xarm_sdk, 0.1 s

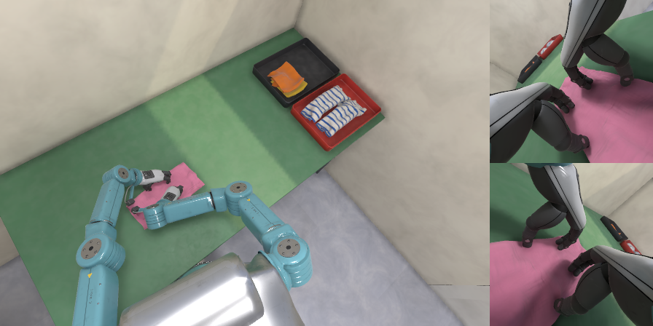R 457 -65 819, 0 0 -100, 61 -79 0, 60, tips 15 9 124, 21 84 125, 4 84 125. L 548 -45 818, 0 -3 -100, 1 100 -3, 59, tips 15 -10 124, 21 -84 125, 4 -84 125. Base. Camera 124 -39 1939, 28 -30 -91, -51 -85 13
right.set_servo_cartesian([457.1, -65.4, 818.5, -180.0, -0.1, 37.7])
right.set_gripper_position(529)
right.move_thumb(15.1, 9.3, 124.0)
right.move_index(21.1, 84.0, 125.4)
right.move_middle(4.0, 84.2, 125.4)
left.set_servo_cartesian([547.8, -45.1, 817.9, -178.5, -0.1, 179.2])
left.set_gripper_position(527)
left.move_thumb(14.7, -9.6, 124.3)
left.move_index(21.4, -84.0, 125.2)
left.move_middle(3.9, -84.2, 125.1)
base.move(0.0, 0.0, 0.0)

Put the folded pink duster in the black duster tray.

right.set_servo_cartesian([457.1, -65.4, 812.5, -180.0, -0.2, 37.8])
right.move_index(21.1, 84.2, 125.4)
right.move_middle(4.1, 84.4, 125.5)
left.set_servo_cartesian([547.3, -44.2, 811.9, -178.6, -0.1, 179.3])
left.set_gripper_position(528)
left.move_thumb(14.8, -9.3, 124.3)
left.move_index(21.3, -84.2, 125.2)
left.move_middle(3.9, -84.3, 125.1)
base.move(0.0, -0.1, 0.0)
